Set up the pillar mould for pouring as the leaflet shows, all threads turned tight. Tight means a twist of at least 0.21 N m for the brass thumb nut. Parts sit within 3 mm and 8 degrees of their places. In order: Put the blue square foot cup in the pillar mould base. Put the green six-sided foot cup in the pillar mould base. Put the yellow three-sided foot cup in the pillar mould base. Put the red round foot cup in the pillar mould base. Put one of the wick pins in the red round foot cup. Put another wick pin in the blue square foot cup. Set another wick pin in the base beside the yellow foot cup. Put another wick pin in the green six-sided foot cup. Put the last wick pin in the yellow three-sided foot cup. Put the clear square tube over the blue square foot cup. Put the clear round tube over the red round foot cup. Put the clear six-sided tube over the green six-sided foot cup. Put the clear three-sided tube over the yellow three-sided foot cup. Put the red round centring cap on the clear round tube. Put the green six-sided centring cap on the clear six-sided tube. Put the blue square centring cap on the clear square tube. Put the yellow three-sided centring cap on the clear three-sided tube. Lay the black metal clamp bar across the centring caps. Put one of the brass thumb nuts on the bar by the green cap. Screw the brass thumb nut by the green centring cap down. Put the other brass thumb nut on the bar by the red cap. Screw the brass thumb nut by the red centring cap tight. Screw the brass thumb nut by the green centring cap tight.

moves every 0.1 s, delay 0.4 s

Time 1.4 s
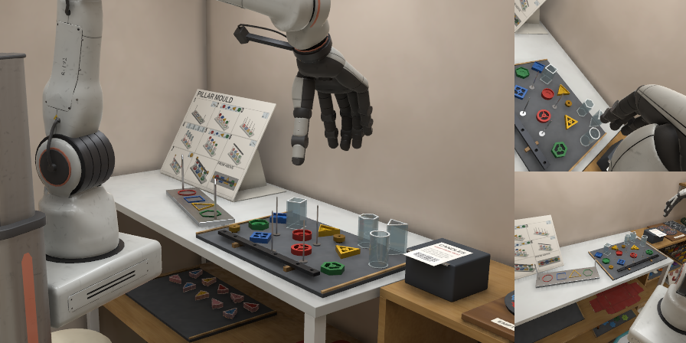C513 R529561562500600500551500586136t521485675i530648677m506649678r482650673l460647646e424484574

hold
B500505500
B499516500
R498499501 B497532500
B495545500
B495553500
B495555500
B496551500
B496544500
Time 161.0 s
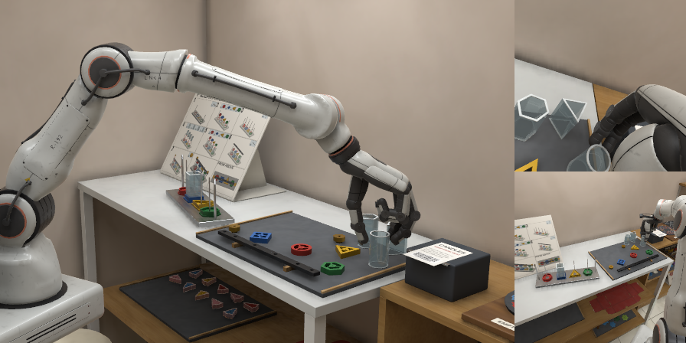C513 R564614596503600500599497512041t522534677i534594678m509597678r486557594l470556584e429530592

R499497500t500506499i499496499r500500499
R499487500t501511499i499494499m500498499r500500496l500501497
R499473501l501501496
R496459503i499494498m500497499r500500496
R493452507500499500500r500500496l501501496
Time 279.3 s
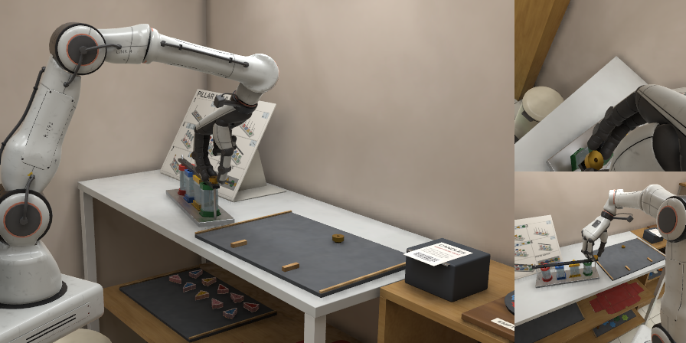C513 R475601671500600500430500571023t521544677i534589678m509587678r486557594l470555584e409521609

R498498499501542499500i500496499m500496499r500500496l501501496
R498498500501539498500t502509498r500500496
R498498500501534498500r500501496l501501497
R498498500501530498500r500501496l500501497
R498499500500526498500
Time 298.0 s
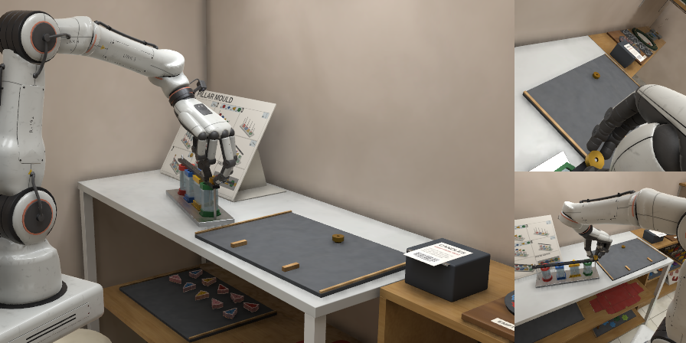C513 R474602672501600501571500430020t522546676i534586678m509588677r485560579l469559572e388516608

R499500499500527501500
R498499499500513501500
R498499499
hold
hold
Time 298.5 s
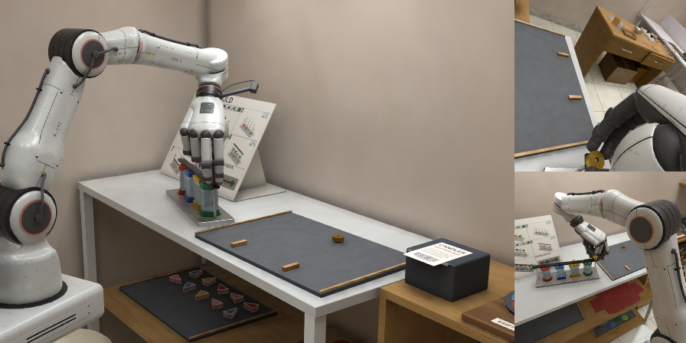C513 R475602672501600500486501401019t521546676i534586678m509588677r486560579l469559572e407526628

Rt500505499i499497500m500498500
R498498499500500501500t500501500i500499500m500499500
R498496499500499501500t500499500i500501500m500501500
R498495499500494500500t500499500i500502500m500502500
R498493499501484500500t500498500m500503500
R499493499501473500500t500498500i500502500m500503500
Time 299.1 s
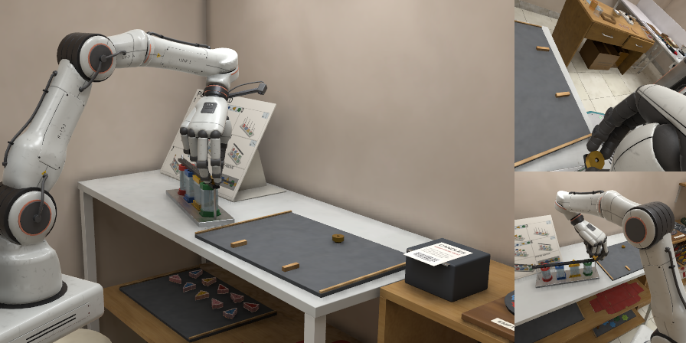C513 R475602672501600500474500403020t520546676i534586678m509588677r486561580l469559572e409527629

R499494499500461500500t500496500i500505500m500504500r500498503l501498503
R499495499500451500500t501496500i500505500r500498504l500498505
R499496499500447499500r500497509l501497508
R499497499500448499500i500502500m500501500r500499506l501498507
R498498499501449499500l500500504
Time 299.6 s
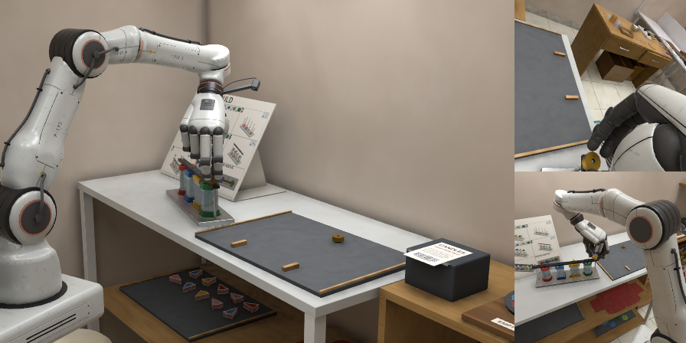C513 R475600672500600501496501400025t520543677i534588678m509591678r486561580l469559572e405524626

R498499499501451499500r500500503l500500502
R498499498501451499500r500500503l501500503
R499499498501453499500r500500503l501500502
R500498498502457499500r500500503l501500502
R500498498502465499500r500499502
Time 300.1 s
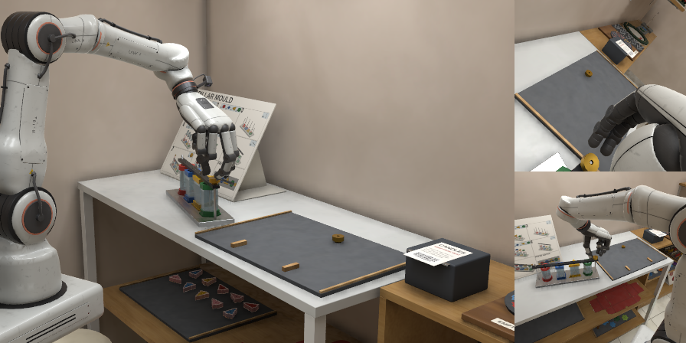C513 R475598672499600499579500439033t521539677i534594678m509594678r486559589l469556581e386515606

R500499499501473499500
R500499499501475500500r500499501
R500499498502476500500
R501499498502476500500
R501499499501477500500
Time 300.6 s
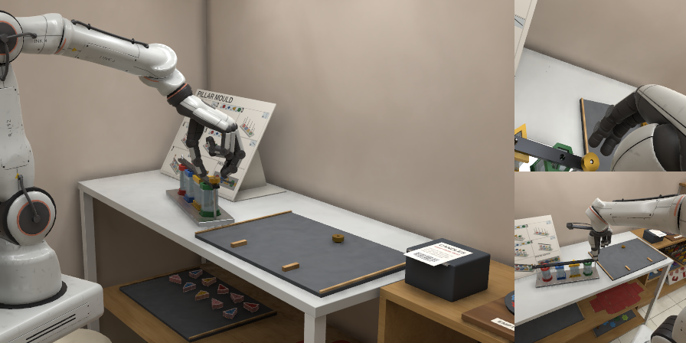C513 R474598671499600499599501517034t521539677i534594678m509594678r486558593l470556584e372515588

R501499499501477500500
R501500499501477500500
R501500499501477500500
R501500499501476500500
R501500499501476501500
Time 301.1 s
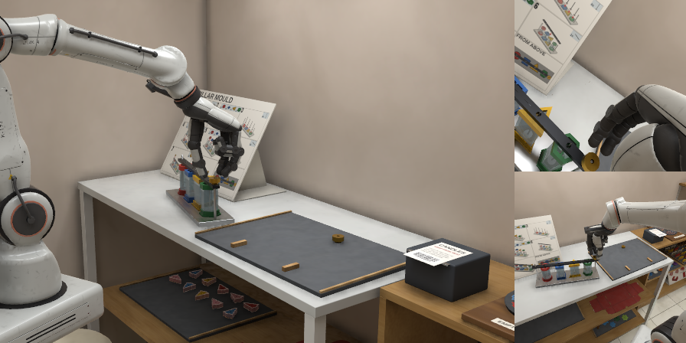C513 R474598671499600499581501559034t521539677i534594678m509594678r486557594l470556584e369515588

R501500500501474501500
R500500500501473501500
R500500499500470501500
R501501499500465501500
R501502500500462501500
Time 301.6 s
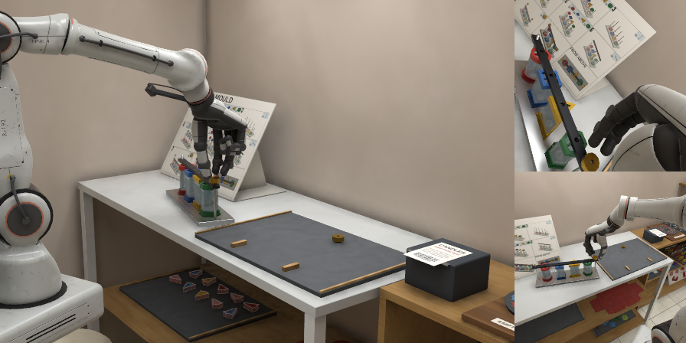C513 R474598671500600499546501589034t521539677i534594678m509594678r486557594l470556584e374515592

R501504500500460501500
R501506500500456502500
R501507500499460502500
R501507500499465502500
R500505500499478502500
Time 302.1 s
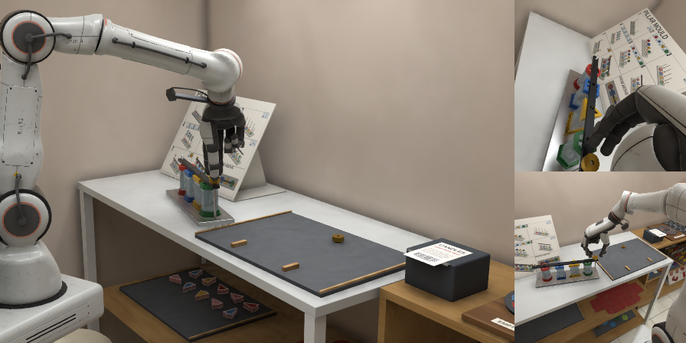C513 R474598671502600500487500599034t521539677i534594678m509594678r486557594l470556584e390515600

hold
hold
hold
hold
R499499499t500501500i500499500m500499500
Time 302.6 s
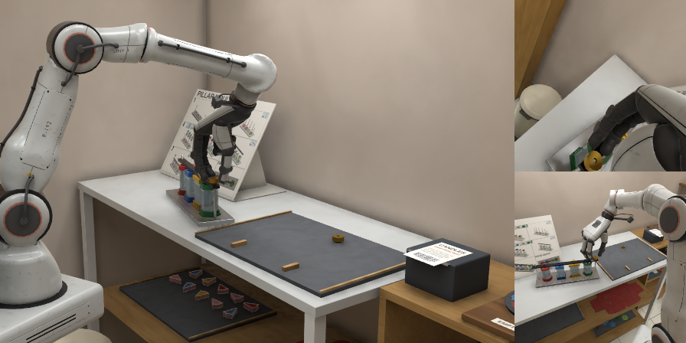C513 R475601671501600501429500570034t521539677i534594678m509594678r486557594l470556584e409521609

R499499499500501500500t500505500i500495500m500495500
hold
R499499499500503500500t500505500i500495500m500495500
R499499499500513500500t500504500i500495500m500495500
R499499499500524500500t500504500
R499499499500536499500t501502499i499499499m500500499
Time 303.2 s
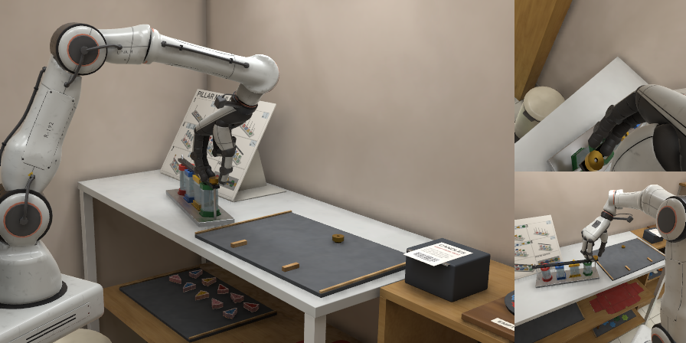C513 R475602671500600500429500570031t521540677i534593678m509593678r486557594l470556584e410521609

R499499499501544499500t502506498i499499499m500499499r500500497l500500498
R498499499501544499500t502509497i499497499m500497498r500500496l501500496
R498498499501541498500r500500496
R498498500501538498500i499496499m500495498r500500496l501501496
R499498500501533498500r500500496l501501496
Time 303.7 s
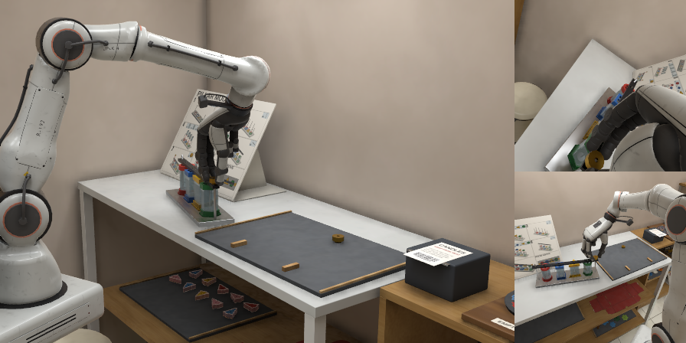C513 R475602671499600499456501590021t520545677i534586678m509587678r486557594l470556584e401518605

R499498500500529498500r500500496
R499498499500526498500r500501496l500501497
R499499499500525499500r500501496l500501497
R499499500500525499500
R499498500500523499500i500495499r499501497l500501497
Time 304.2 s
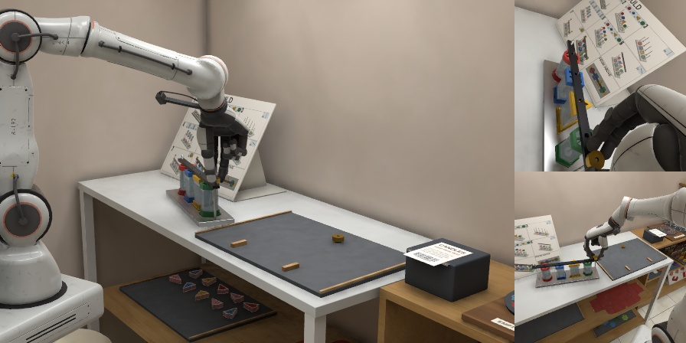C513 R474602671499600500529501596019t521546676i533587678m509587677r486557588l470557579e380514596

R499498500500522499500
R499499500500522499500r499502498
R499499500499522499500
R499499500499522499500
R499499500499524499500r500502498l500501499
